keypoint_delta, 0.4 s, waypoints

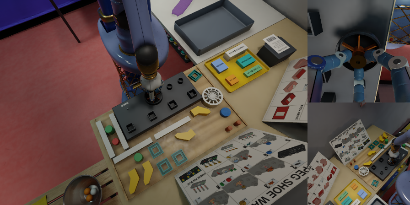R -43 629 321, 1 100 -4, -1 4 100, 26, tips 0 -22 147, 17 10 147, -18 10 148. Base. Camera 726, -6 92 40, 100 6 0

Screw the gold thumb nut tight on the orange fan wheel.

R500501500498500518502499483t500509496i490495494m511493494 B500500500
